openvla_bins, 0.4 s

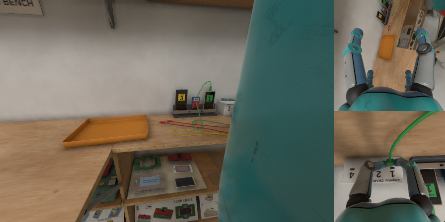R 414 -3 667, -8 49 87, -74 -61 28, 100, tips 0 -14 123, 19 0 124, 0 99 106, -99 0 106. L -246 -158 -40, 39 26 88, 85 26 -46, 126, tips 0 73 123, 73 0 123, 0 -73 123, -73 0 123. Base. Head -57 20. Camera 281, 0 -94 -34

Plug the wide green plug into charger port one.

127 128 130 127 127 128 172 128 128 128 128 128 128 128 128 128 128 128 128 128 128 128 128 128 128 255 128 128 128 128 128 128 128 128 128 128 128 128 128 128 128 128 128
